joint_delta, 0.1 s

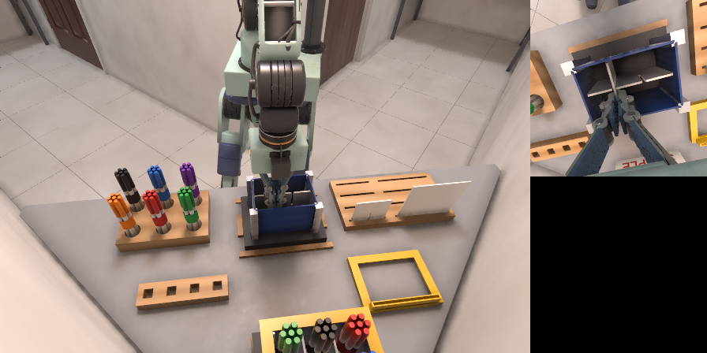R joints -12 30 -2 110 1 40 -5, 480 85 107, 0 0 -100, -25 97 0, 2. Torso joints 362. Base. Camera 887 119 625, -68 -9 -73, -13 99 0

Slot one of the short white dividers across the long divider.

R500500500502500498500515 B500500500
